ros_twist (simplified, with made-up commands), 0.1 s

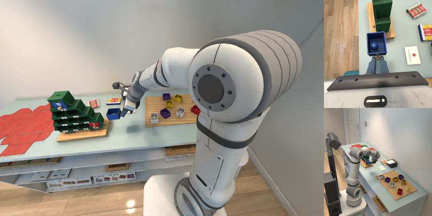R 422 312 160, 1 56 -83, 100 0 0, 11. Base. Camera 5 142 584, 72 -7 -69, -9 -100 0

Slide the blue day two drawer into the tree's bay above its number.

twist: {linear: {x: -0.134, y: 0.133, z: 0.007}, angular: {x: -0.10, y: 0.08, z: -1.00}}
gripper: {position: 0.000}
cmd_vel: {linear: {x: 0.000, y: 0.000}, angular: {z: 0.00}}
